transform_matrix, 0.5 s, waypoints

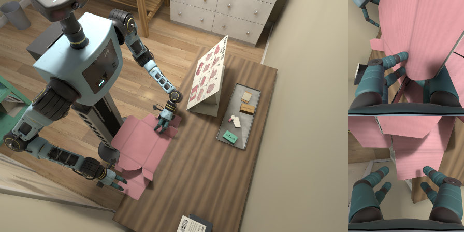R 280 -352 43, 35 1 -94, 94 1 35, 63, tips 18 -40 132, 19 40 131, -19 40 131, -19 -40 131. L 339 -11 46, -14 -86 -49, -47 50 -73, 0, tips 18 10 128, 19 -3 125, -19 -7 128, -19 7 129. Base. Camera 609 -398 1113, -19 43 -89, 91 41 0
right matrix: -0.016 0.936 0.351 0.280 1.000 0.015 0.005 -0.352 0.000 0.351 -0.936 0.043; gripper: 0.063; thumb: 0.018 -0.040 0.132; index: 0.019 0.040 0.131; middle: -0.019 0.040 0.131; ring: -0.019 -0.040 0.131
left matrix: -0.874 -0.465 -0.139 0.339 -0.128 0.497 -0.858 -0.011 0.468 -0.733 -0.494 0.046; gripper: 0.000; thumb: 0.018 0.010 0.128; index: 0.019 -0.003 0.125; middle: -0.019 -0.007 0.128; ring: -0.019 0.007 0.129
base: 0.000 0.000 0.000

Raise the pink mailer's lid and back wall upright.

right matrix: -0.013 0.938 0.346 0.280 1.000 0.013 0.002 -0.352 -0.003 0.346 -0.938 0.043; gripper: 0.064; thumb: 0.019 -0.040 0.132
left matrix: -0.373 -0.926 0.060 0.385 -0.154 -0.002 -0.988 -0.009 0.915 -0.378 -0.142 0.087; thumb: 0.019 -0.006 0.118; index: 0.019 0.016 0.112; middle: -0.019 0.027 0.105; ring: -0.019 -0.023 0.105
base: 0.001 0.000 0.001
